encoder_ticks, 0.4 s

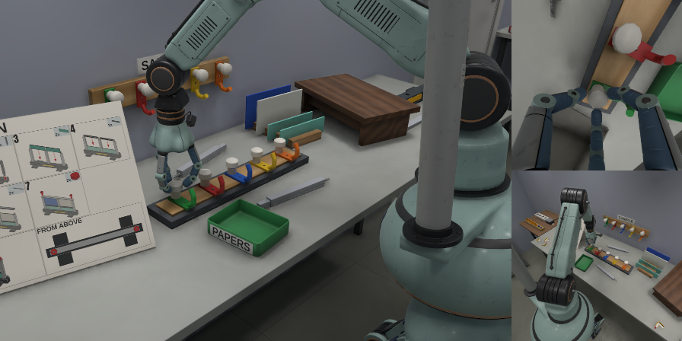R joints -28 45 88 -6 40 -141, 478 264 74, 0 -1 -100, -99 13 0, 36, tips 0 -26 146, 23 13 146, -23 13 146. Torso joints 279. Base. Camera -363 905 662, 60 -65 -47, -72 -69 4
1732,2562,3050,1981,2509,448,36,0,-26,146,23,13,146,-23,13,146,279,0,0,2048

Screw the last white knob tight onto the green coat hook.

1733,2565,3049,1987,2507,126,37,0,-26,146,23,13,146,-23,13,146,279,0,0,2048
